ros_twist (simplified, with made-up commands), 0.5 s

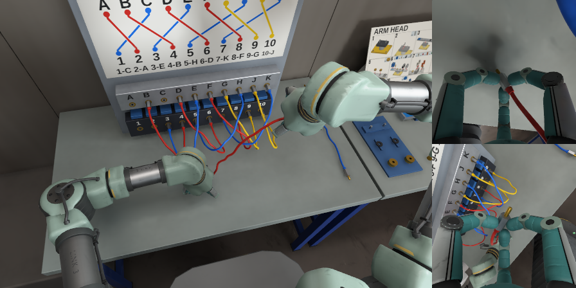R 449 -203 1209, 49 -14 -86, -87 0 -50, 12, tips 0 -18 133, 10 7 132, -11 7 131. L 481 -2 873, 17 -20 -96, 91 -35 24, 15, tips 0 15 133, 14 -8 133, -14 -8 133. Base. Camera 94 76 1698, 55 -16 -82, -23 -97 3

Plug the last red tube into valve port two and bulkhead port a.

right_twist: {linear: {x: 0.000, y: 0.000, z: 0.000}, angular: {x: 0.00, y: 0.00, z: 0.00}}
right_gripper: {position: 0.000}
right_thumb: {thumb_x: 0.000, thumb_y: 0.000, thumb_z: 0.000}
right_index: {index_x: 0.000, index_y: 0.000, index_z: 0.000}
right_middle: {middle_x: 0.000, middle_y: 0.000, middle_z: 0.000}
left_twist: {linear: {x: 0.000, y: 0.000, z: 0.000}, angular: {x: 0.00, y: 0.00, z: 0.00}}
left_gripper: {position: 0.001}
left_thumb: {thumb_x: 0.000, thumb_y: -0.003, thumb_z: -0.011}
left_index: {index_x: -0.020, index_y: 0.013, index_z: -0.016}
left_middle: {middle_x: 0.017, middle_y: 0.011, middle_z: -0.017}
cmd_vel: {linear: {x: 0.000, y: 0.000}, angular: {z: 0.000}}
